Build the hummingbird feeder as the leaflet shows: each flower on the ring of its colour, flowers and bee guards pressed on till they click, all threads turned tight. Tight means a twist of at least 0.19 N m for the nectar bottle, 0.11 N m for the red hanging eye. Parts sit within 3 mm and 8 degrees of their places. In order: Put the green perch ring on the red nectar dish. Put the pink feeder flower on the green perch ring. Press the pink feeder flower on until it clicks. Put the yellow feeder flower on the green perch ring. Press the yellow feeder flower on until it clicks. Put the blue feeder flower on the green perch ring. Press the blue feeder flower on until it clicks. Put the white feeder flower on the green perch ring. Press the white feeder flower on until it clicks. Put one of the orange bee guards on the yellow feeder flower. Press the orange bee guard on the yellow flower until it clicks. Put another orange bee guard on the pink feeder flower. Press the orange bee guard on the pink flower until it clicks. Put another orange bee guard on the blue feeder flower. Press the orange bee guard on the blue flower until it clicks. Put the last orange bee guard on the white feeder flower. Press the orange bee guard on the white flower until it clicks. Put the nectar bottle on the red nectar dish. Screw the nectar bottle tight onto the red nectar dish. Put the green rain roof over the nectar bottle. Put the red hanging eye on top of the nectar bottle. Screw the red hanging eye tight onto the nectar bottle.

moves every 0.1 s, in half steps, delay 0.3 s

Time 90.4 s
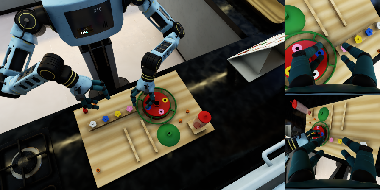C563 R457660329558580486426545451046t519469631i519531631m481531631r481469631e362658343 L498698341479584451402485516046t519531631i519469631m481469631r481531631e544673434

L451520487498528484500
L469516492497518490500
L480510497
hold
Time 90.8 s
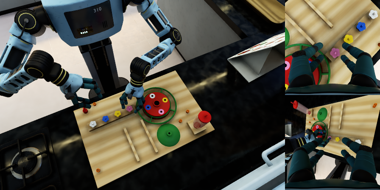C563 R451657328558581487425545451046t519469631i519531631m481531631r481469631e357656344 L486701337479587455407497537046t519531631i519469631m481469631r481531631e539674424

L496502501
hold
hold
hold
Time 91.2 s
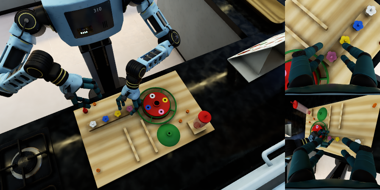C563 R451657328557581487425545451046t519469631i519531631m481531631r481469631e357655344 L483702336479587455409500542046t519531631i519469631m481469631r481531631e537674421

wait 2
R501498504 L501498504
R503498504
hold
L502500502
L502500502
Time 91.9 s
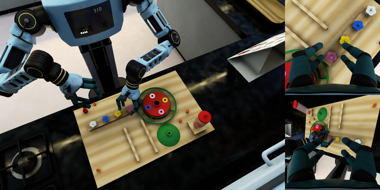C563 R451657328557581487425545451046t519469631i519531631m481531631r481469631e357655344 L482703336479587455409500542046t519531631i519469631m481469631r481531631e536674422

R499500504
hold
L500500502
L502510502
L504520501
L504520501
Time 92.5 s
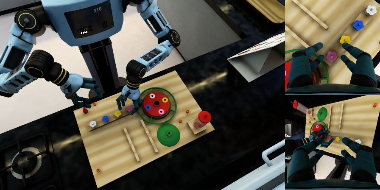C563 R452657329557581487425545451046t519469631i519531631m481531631r481469631e358655344 L483703336479587455409500542046t519531631i519469631m481469631r481531631e537674422

L502514502
hold
hold
hold
